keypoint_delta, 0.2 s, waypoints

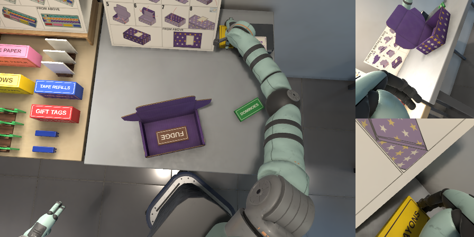R 200 941 525, 0 100 -1, 3 1 100, 81, tips 14 -12 103, 17 92 103, 3 91 105. L -383 840 -146, -2 97 25, -50 20 -84, 30, tips 13 -18 104, 18 -61 105, 4 -60 105. Base. Camera 1745, 0 98 19, 100 0 0

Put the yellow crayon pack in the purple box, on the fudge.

R501472485500501506500500496t499519503i500481505m500490501 L500500500503499503498500496t500499500i500500500m500500500 B500500500
